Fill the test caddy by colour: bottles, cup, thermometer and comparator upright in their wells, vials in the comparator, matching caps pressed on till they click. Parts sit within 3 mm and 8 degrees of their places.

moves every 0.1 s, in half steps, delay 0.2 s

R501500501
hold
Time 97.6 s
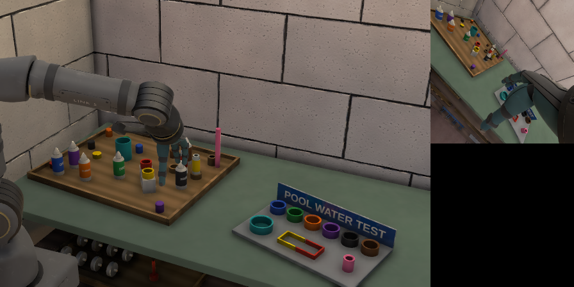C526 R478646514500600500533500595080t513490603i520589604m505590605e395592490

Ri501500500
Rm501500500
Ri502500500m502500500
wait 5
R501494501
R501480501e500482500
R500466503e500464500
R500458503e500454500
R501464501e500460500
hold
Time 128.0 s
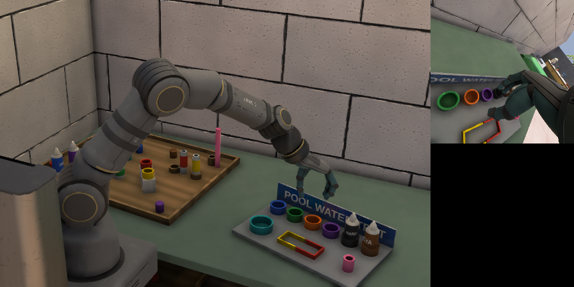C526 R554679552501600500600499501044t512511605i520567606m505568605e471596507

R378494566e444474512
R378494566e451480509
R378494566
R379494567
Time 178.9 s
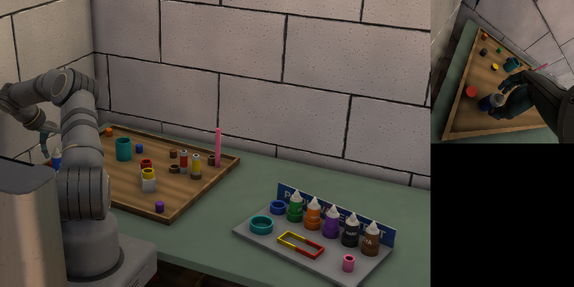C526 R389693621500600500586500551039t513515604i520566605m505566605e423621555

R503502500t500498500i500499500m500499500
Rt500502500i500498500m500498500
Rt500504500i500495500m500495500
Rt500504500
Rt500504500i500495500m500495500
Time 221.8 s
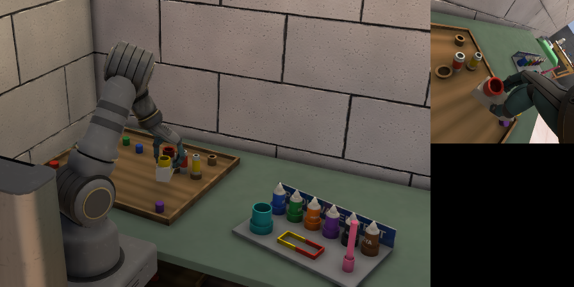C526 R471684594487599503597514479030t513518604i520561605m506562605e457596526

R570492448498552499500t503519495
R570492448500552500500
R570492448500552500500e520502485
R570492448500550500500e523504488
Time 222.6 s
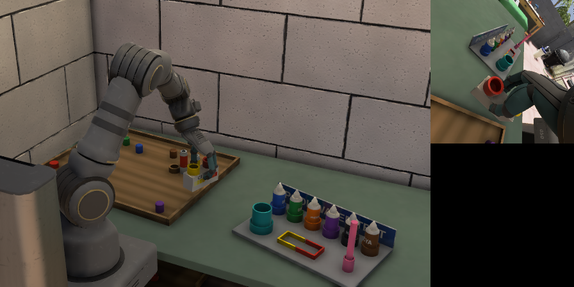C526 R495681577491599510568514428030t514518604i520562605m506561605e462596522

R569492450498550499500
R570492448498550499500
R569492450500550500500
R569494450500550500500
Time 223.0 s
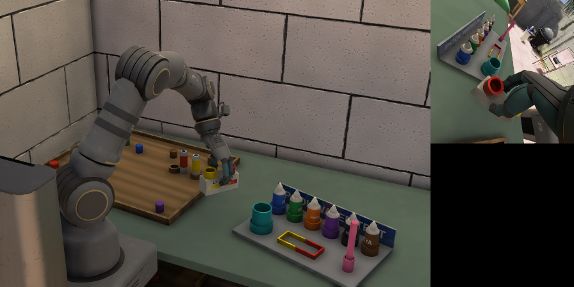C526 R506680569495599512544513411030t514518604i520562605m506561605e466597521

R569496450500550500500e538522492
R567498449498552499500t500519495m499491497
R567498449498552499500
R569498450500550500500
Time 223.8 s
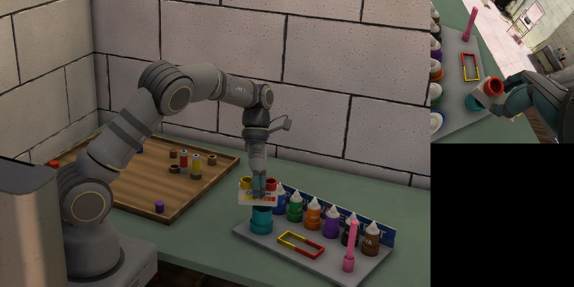C526 R529679552502599513487513402030t513518604i520561605m505561605e478606519

R569504450498550499500
R566520450500550500500
R565548452500548500500
R557566458500542500500
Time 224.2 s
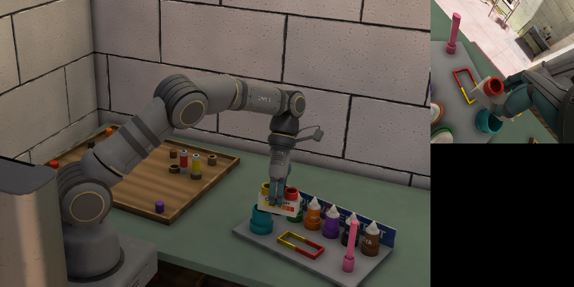C526 R541680543506599511459512410030t513518604i520561605m505561605e486614519

R546566465500534500500
R532550477498524499500
hold
R505510497
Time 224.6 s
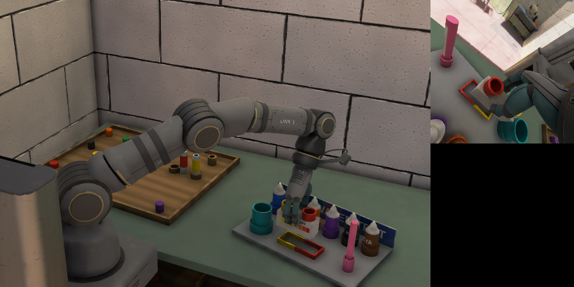C526 R550690536507599509438512422030t513518604i520561605m505561605e493627519

R500502500501500498500
hold
hold
hold
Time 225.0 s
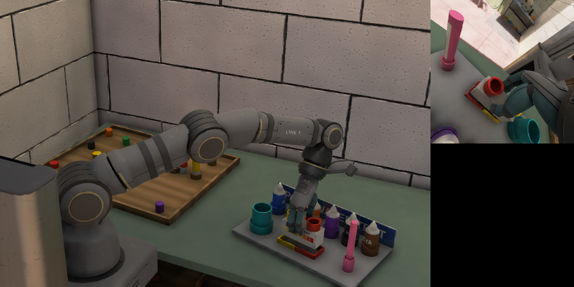C526 R552692535508599509436512424030t513518604i520561605m505561605e493628519

hold
hold
R499498502
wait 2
R500500503498500506500
R500504497494500513500
R501510486491504518500e511576524
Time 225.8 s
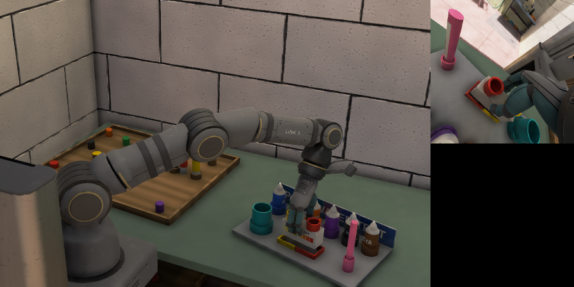C526 R552692536509599509436512424030t513518604i520561605m505561605e494629519

R501506493492502517500e504590537
R499502507494496511500
R498502519497492503500
R498504512
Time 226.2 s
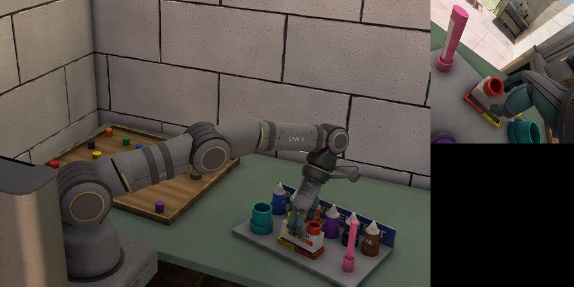C526 R552694533499600505433503425030t513518604i520561605m505561605e495642524

R500504503
hold
hold
hold
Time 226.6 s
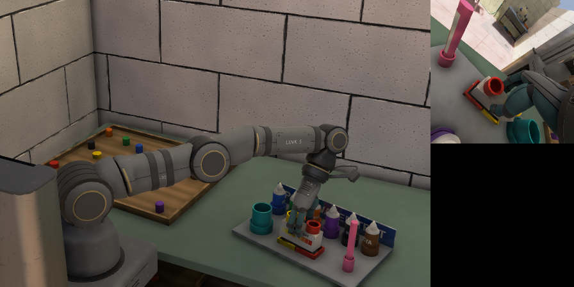C526 R551694536498600504436502423030t513518604i520561605m505561605e495646525

R498486499
R498474499
R498464499
R498464499
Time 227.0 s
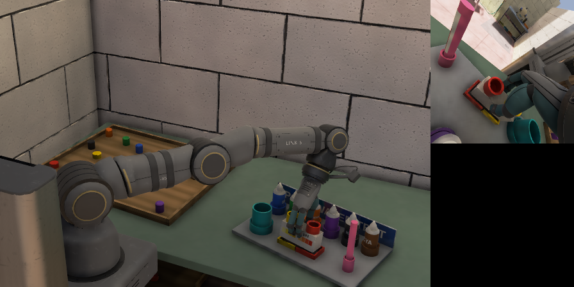C526 R551693536498600504436502423030t513518604i520561605m505561605e495644525

R498474499
R497484500
R497494500500500500500
hold
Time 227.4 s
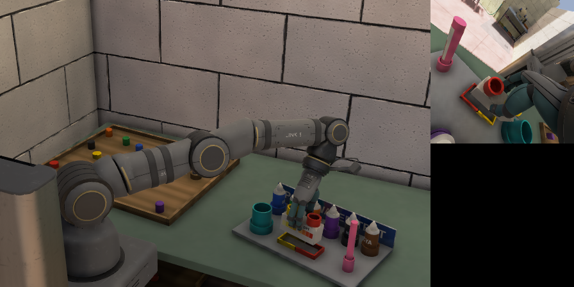C526 R551688535499600504436502423030t513518604i520561605m505561605e494641525

R500498500
hold
hold
hold
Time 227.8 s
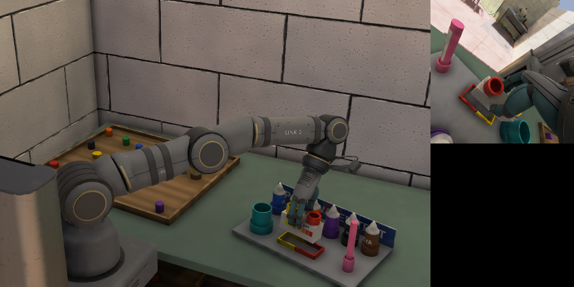C526 R551688535499600504436503423030t513518604i520561605m505561605e494640525

hold
R502490501501500496500
R502486501503500493500
R500496500507500488500
R498514499508500486500e474436513
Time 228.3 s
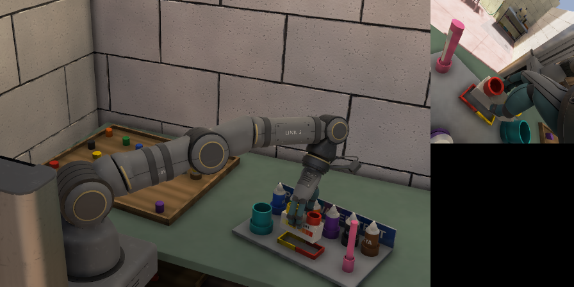C526 R551687535500600504436503423030t513518604i520561605m505561605e493637525

R497528500507500488500e477452512
R498532499503500490500
R498524499
hold
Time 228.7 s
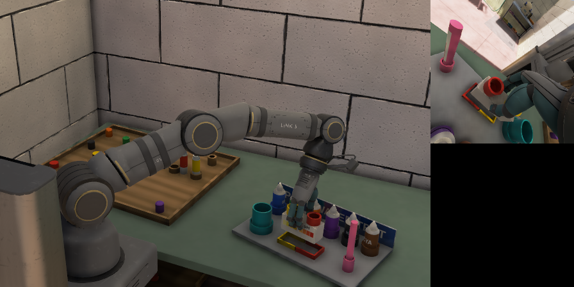C526 R551690536507599509437511423030t513518604i520561605m505561605e490628527

hold
hold
R500500500504500495500
R500500497506500489500
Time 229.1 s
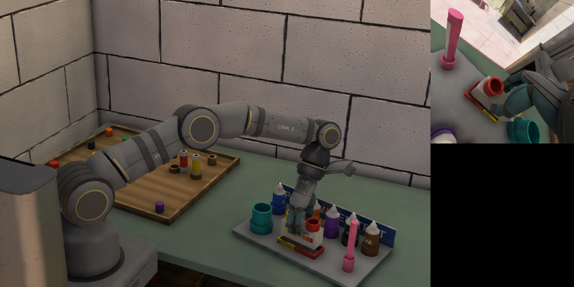C526 R551692535509599509437512423030t513518604i520561605m505561605e489628527

R498502496508500486500
R498502496508500483500
R498506496
R498508499503500493500
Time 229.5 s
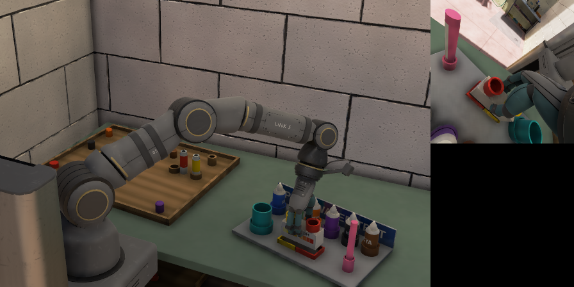C526 R551693535515598513438520424030t513518604i520562605m505561605e486622527

R496510499
R493508499
R490504500499500502500
R492502501497500503500
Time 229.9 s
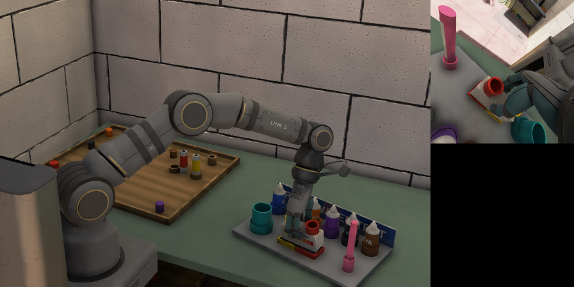C526 R551694535519597514439523424030t513518604i520561605m505561605e485619527

R496504502497500507500
R500506503495500509500
R506510502494500513500
R507512503493500512500
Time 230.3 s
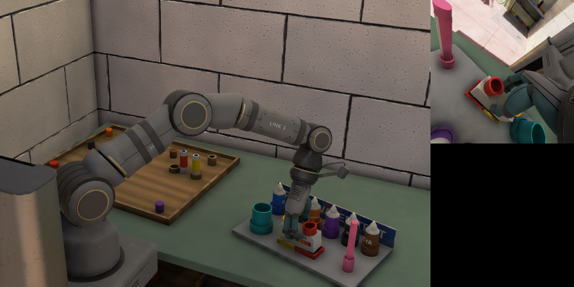C526 R550695535515598513438520424030t513518604i520561605m505561605e486621528

R507514503494500511500
R506512502497500507500
R504508501
hold
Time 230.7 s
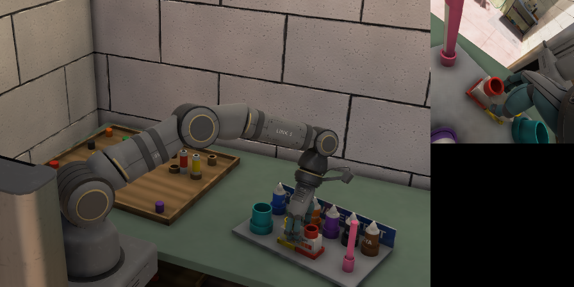C526 R551698535509599509437513423030t513518604i520561605m505561605e489629528

hold
hold
Rt501514497i499492498m500493498
Rt500505499i500497499m500498499
Rt500499500i500501500m500501500
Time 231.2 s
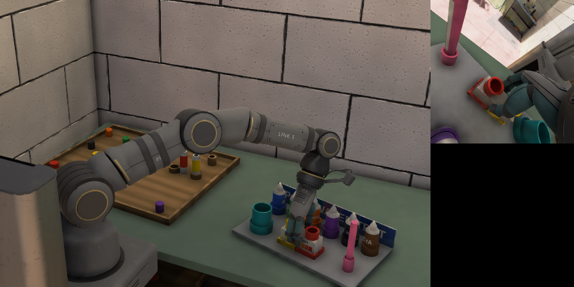C526 R551698535508599509437512423030t513518604i520561605m505561605e490630528

R500500500t500499500i500502500
Rt500499500i500502500m500502500
Rt500498500i500503500m500503500
Rt500494500i500505500m500506500
Ri500504500m500504500
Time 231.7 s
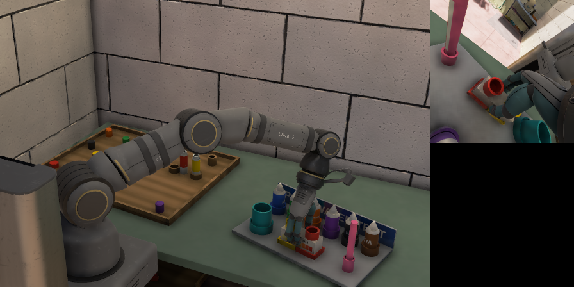C526 R551698535508599509437512423036t513516605i520564605m505564605e490630528

Rt500496500
Rt500499500
R500496500
R500478500
R499456502
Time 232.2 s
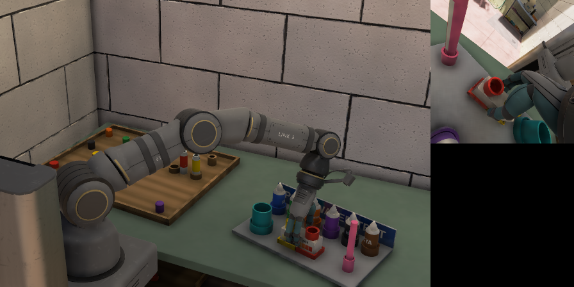C526 R551698535508599509437512423044t513511605i520568605m505568605e490630528

R496436505500496500500
R491428511500490500500t500503500i500497500m500498500
R481442523499480502500i500499500m500499500
R471462536499470502500t500509499i500496500m500496500
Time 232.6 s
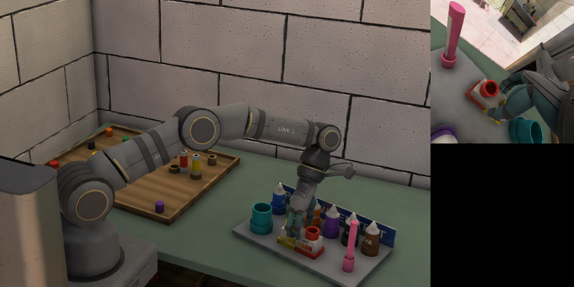C526 R551689536508599510439513422044t513511605i520568605m505568605e488626528

R462480547499462502500t500503500i500497500
R457488553497456500500t500506499i500496500m500497500
R454490558497452500500t500499500i500498500
R452492559497450500500
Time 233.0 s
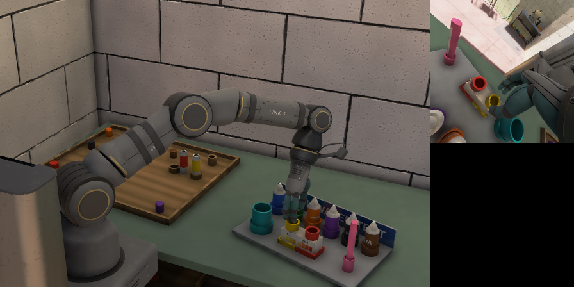C526 R546684542506599510452512413035t513517604i520564605m505564605e482619531

R452492559499450502500
R454494558499452502500
R454494558499452502500
R454494558497452500500
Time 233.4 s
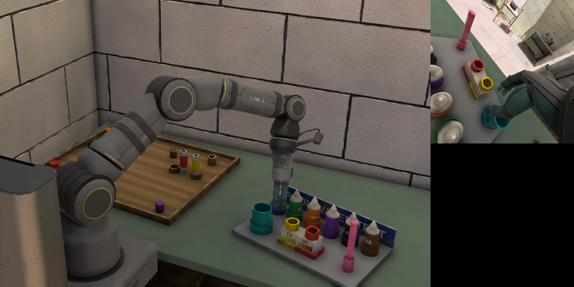C526 R538683551503599510479510403034t513516604i520563605m505563605e474612535

R455492559497452500500
R455492559497452500500
R454492558497452500500
R454492558497450500500
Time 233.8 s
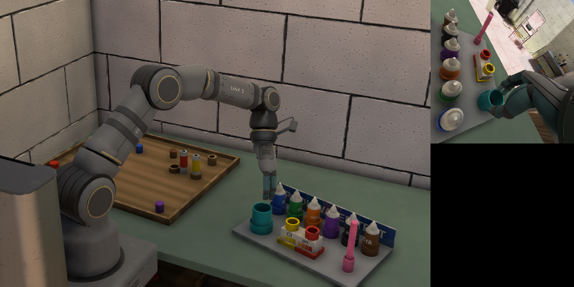C526 R531682561500600509507509401034t513516604i520563605m505563605e467608537

R454492558498450499500e469480501
R452492559498452499500
R452492559498452499500
R454494558497452500500
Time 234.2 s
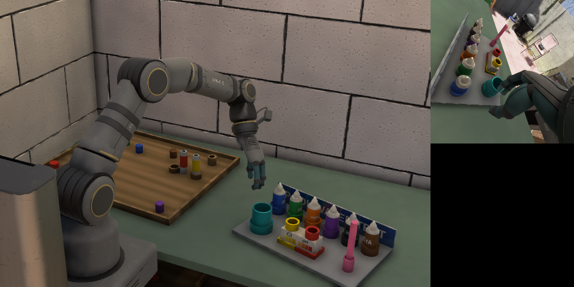C526 R523681571498600507535508407034t513516604i520563605m505563605e461605537

R454494558497452500500
R455494559498452499500
R454492558498452499500
R454492558498450499500
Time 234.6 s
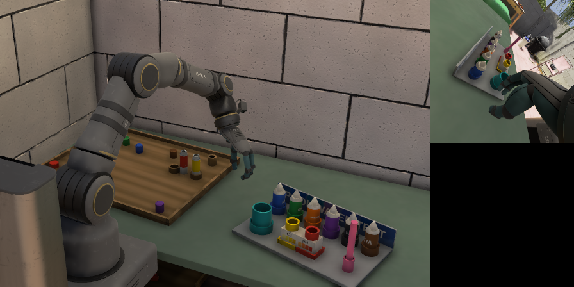C526 R515680581497600505559506420034t513516604i520563605m505563605e456603538

R454492558498450499500
R454494558498450499500
R454492560500452497500
R454492558501452498500
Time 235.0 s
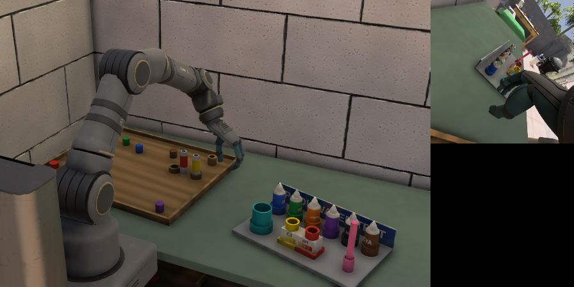C526 R507679590496600503580505440034t513516604i520563605m505563605e452601538

R454492558500452500500
R454494558498452499500
R454494558498452499500
R454492558500452497500
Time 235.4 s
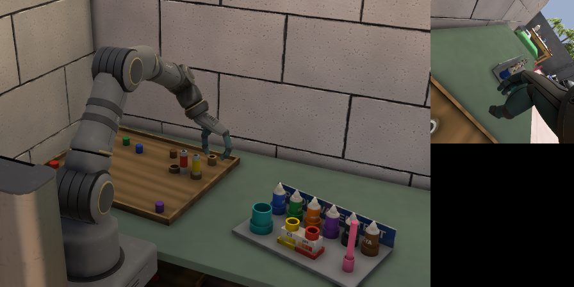C526 R499677600497600501594504465034t513516604i520563605m505563605e448601538

R454492558501452498500
R454492558501450498500
R454494558501450498500
R455498556500452497500
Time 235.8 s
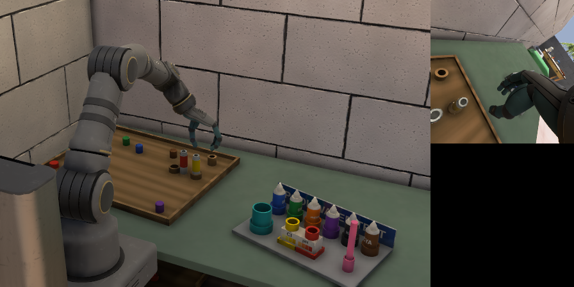C526 R491676610498600500600502492034t513516604i520563605m505563605e446600539

R455516556501452498500
R457536553501454498500
R465546544501462498500
R474544533501472498500
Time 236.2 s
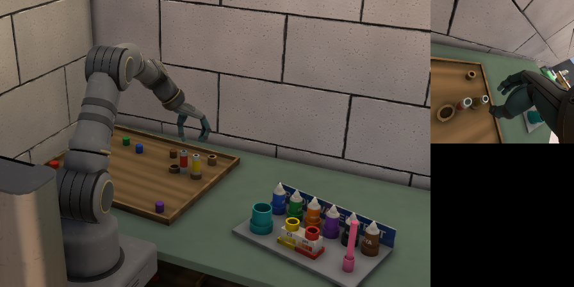C526 R483677620499600500598501521034t513516604i520563605m505563605e445602540

R484530520500484500500
hold
hold
hold
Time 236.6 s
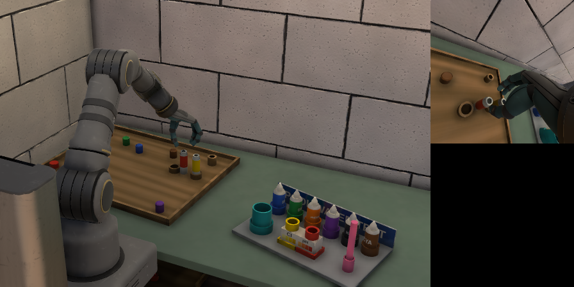C526 R478684625500600499593500536034t513516604i520563605m505563605e444604543

hold
hold
hold
R504500498
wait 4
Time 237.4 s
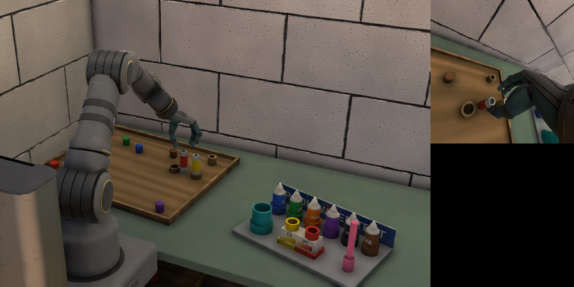C526 R478684625500600499593500536034t513516604i520563605m505563605e445604543

R501510498
R501522498501498498500e506506505
R500538500
R500544500t500502500i500498500m500498500
R501542498i500499500m500499500
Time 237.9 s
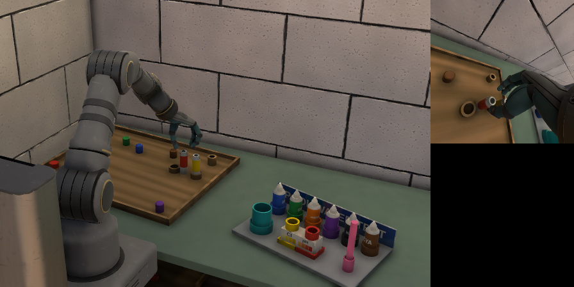C526 R478686625500600500593500537034t513516604i520563605m505563605e445605544

R501532498t500506500i500497500m500497500
R501520498t500499500i501500500m500500501
Rt500503500i500498500m500498500
Rt500499500
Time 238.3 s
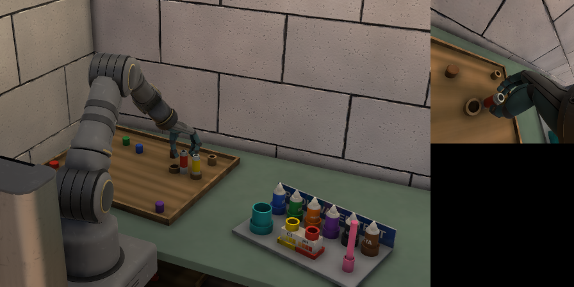C526 R478693625500600500593500537029t513519604i520561605m505561605e445607546

Rt500503500
Rt500501500i500498500m500498500
Rt500504500i500495500m500495500
Rt500504500
Ri500495500m500495500
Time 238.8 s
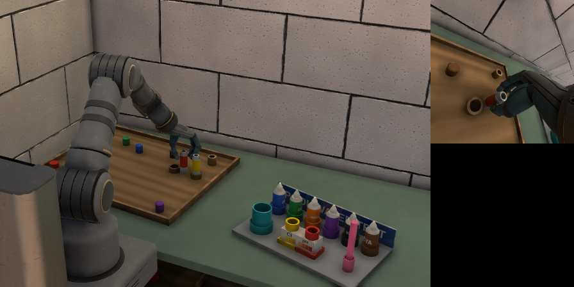C526 R478694625500600500593500537026t513520604i520559605m505559605e445607546

Rt500504500i500495500m500495500
Ri500495500m500495500
Rt500499500i500501500m500495500
Rt500502499i500499499m500499499
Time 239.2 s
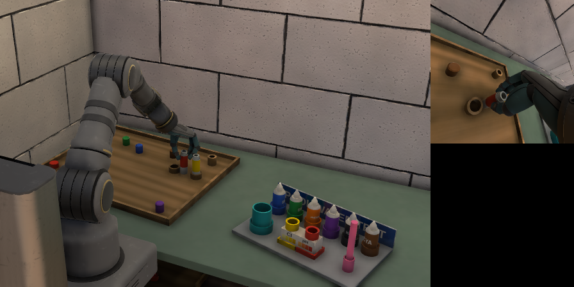C526 R478694625500600500593500537017t513523604i520554606m505553605e445607546

Rt501507498i499497499m500499499
Rt501512497i499495498m500498498
Rt501508498i499496499m500498499
R502496501m500497499
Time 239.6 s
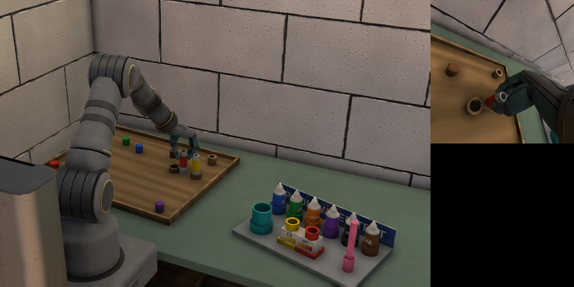C526 R478694625500600500593500537016t513524604i520553605m505553605e445607546

R502482501
R502466501i500495499
R501454498
R501454498
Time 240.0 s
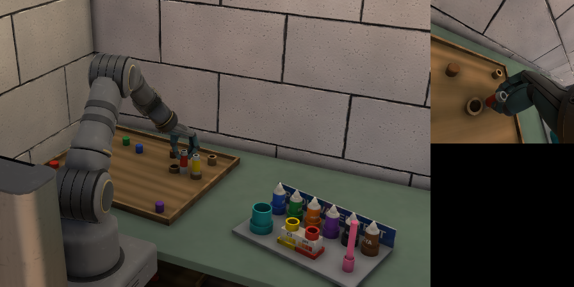C526 R478693625500600500593500537016t513524604i520553605m505553605e445606545

R501466498t500508499
Rt500508498
Rm500496499
hold
